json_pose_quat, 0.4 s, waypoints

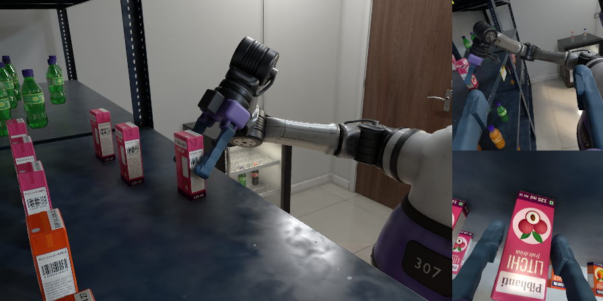R 592 -199 60, 65 5 -76, -8 100 0, 54. L 308 160 189, -1 -100 -7, -100 0 4, 100. Camera 842 343 286, -48 -82 -33, -86 51 -3
{"right": {"position": [0.592, -0.199, 0.060], "rotation": [0.347, -0.040, 0.937, 0.013], "gripper": 0.054}, "left": {"position": [0.308, 0.160, 0.189], "rotation": [0.493, 0.525, -0.509, 0.472], "gripper": 0.100}}

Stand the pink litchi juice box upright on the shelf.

{"right": {"position": [0.580, -0.200, 0.074], "rotation": [0.348, -0.040, 0.937, 0.013], "gripper": 0.090}}
